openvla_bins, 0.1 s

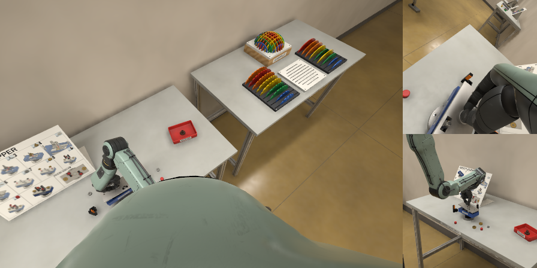R -394 236 872, 3 45 89, -79 55 -26, 0, tips 20 51 146, 22 66 148, 8 53 79, -14 51 70. Base. Camera 988, 0 -53 -85

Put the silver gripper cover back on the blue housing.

128 128 128 128 128 128 0 128 131 128 128 128 128 128 128 129 128 128 128 128 128 128
